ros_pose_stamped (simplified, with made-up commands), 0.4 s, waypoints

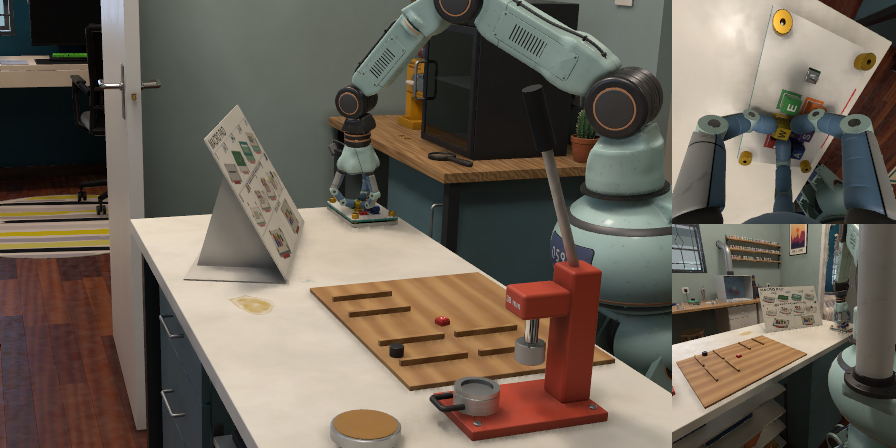R 319 -484 32, -9 -10 -99, -98 18 8, 18, tips 0 -17 133, 15 8 132, -15 8 133. Base. Camera 1094 1587 590, -32 -91 -26, -95 32 2
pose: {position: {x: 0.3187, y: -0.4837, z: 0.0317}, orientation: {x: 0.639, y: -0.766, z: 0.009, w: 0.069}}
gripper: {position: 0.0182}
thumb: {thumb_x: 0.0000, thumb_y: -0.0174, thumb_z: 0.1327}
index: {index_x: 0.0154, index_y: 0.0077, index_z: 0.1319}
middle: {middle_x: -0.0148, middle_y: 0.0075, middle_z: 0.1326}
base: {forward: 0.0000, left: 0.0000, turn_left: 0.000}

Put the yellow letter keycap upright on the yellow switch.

pose: {position: {x: 0.3186, y: -0.4837, z: 0.0289}, orientation: {x: 0.638, y: -0.767, z: 0.009, w: 0.069}}
gripper: {position: 0.0170}
index: {index_x: 0.0154, index_y: 0.0082, index_z: 0.1320}
middle: {middle_x: -0.0148, middle_y: 0.0080, middle_z: 0.1326}
